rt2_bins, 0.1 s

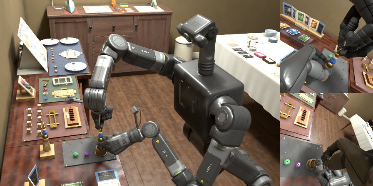R 457 -83 951, 0 0 -100, -47 -88 0, 0, tips 15 42 123, 23 46 124, 6 53 125, -10 41 57, -22 41 52. L 447 -75 874, 47 -73 -50, -84 -54 0, 8, tips 15 -31 124, 15 -64 125, 6 -45 62, -10 -43 56, -22 -42 51. Base. Camera 713 970 1708, -33 -81 -48, -93 36 4

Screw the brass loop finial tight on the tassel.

0 127 128 128 128 128 96 255 128 128 128 128 128 128 128 128 128 128 128 128 128 128 128 128 128 128 128 128 128 255 128 128 128 128 128 128 128 128 128 128 128 128 128 128 128 128 128 128
